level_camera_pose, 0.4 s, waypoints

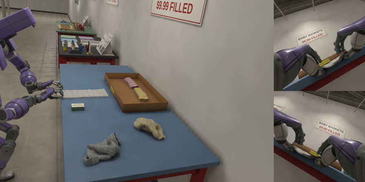R -477 681 1436, 68 46 56, 40 -88 24, 15, tips 15 33 123, 21 62 125, 4 65 125, -12 63 122. L -509 682 1530, 88 47 -2, -47 88 -7, 23, tips 15 -28 124, 21 -66 125, 4 -66 125, -12 -67 122. Base. Camera 694, 5 37 93, 99 -12 0
R381670609568546556540412524015t500500500i500500500m500500500r500500500 L373671632588547498453588493023t500500500i500500500m500500500r500500500 B500500500

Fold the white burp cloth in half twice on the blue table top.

R381670609568546556540412524011t500502501i500497501m500495500r500494500 L373670633588547498453588493013t500496500i500505500m500507500r500507500
